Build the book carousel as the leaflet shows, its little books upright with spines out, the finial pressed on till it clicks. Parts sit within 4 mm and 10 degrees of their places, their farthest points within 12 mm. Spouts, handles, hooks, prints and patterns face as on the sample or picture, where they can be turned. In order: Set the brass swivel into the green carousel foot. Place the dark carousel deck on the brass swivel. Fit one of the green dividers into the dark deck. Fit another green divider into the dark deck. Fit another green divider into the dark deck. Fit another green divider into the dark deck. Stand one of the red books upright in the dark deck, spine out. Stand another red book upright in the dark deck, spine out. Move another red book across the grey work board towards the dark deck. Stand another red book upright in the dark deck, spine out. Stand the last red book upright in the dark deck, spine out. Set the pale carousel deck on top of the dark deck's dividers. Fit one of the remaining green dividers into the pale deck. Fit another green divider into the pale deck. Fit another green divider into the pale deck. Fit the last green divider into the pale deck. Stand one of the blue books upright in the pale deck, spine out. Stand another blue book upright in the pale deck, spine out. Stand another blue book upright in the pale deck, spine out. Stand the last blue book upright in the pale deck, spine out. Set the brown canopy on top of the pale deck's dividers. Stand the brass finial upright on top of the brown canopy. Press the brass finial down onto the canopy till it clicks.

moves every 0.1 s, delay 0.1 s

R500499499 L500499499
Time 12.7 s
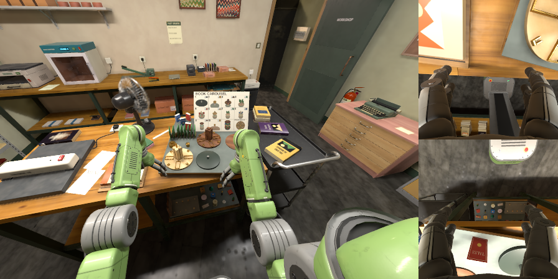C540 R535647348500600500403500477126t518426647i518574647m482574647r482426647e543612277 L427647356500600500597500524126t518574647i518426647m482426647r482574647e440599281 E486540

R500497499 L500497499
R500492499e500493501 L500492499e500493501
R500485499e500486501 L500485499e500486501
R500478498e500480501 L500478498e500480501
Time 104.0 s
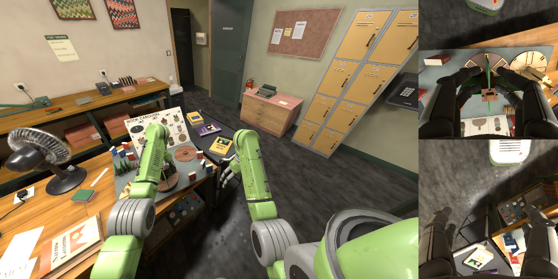C540 R535647348500600500403500477126t518426647i518574647m482574647r482426647e543611276 L444650362492600497410491458027t519522647i518479646m482478646r482522646e449603288 E486540

L524491506504528499500e510496498
L527494507504533499500e510497498
L527499509505535498500e509500499
L525505510505536498500e506504500
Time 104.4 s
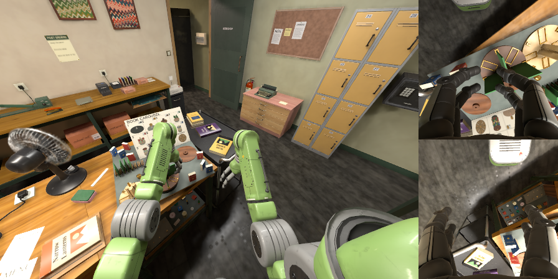C540 R535648348500600500403500477126t518426647i518574647m482574647r482426647e543611276 L455648366494600506400494502027t519522647i518479646m482478646r482522646e453602287 E486540

L521510511504536497500e504505502
L520513511504536496500e502504503
L520514511504536495500
L519515510503536495500
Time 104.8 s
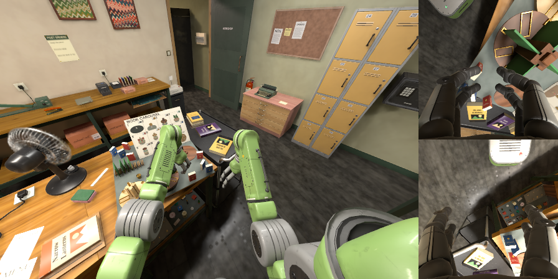C540 R535648348500600500403500477126t518426647i518574647m482574647r482426647e543611276 L465653371504599512415497553028t519522647i518479646m482478646r482522646e455603288 E486540

L516518508502534496500
L512521506502530496500
L507521503502524496500
L503519501501518497500
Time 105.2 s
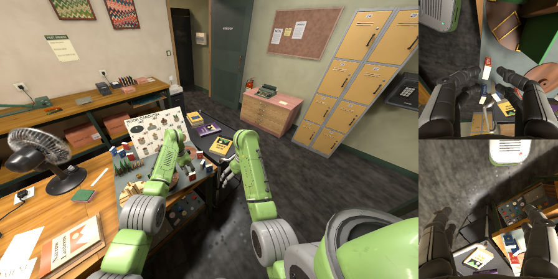C540 R535648348500600500403500477126t518426647i518574647m482574647r482426647e543611276 L471662374515598510447500585028t519522647i518479646m482478646r482522646e455604291 E486540

L500514499501510498500
L499509498501504499500
L499505498
hold
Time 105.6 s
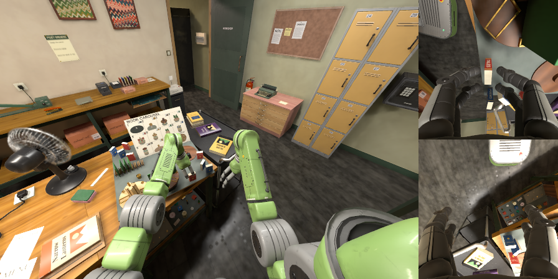C540 R535648348500600500403500477126t518426647i518574647m482574647r482426647e543611276 L471666375517598509455500589028t519522647i518479646m482478646r482522646e454605292 E486540

hold
hold
L499503498
L499508498
L500513498
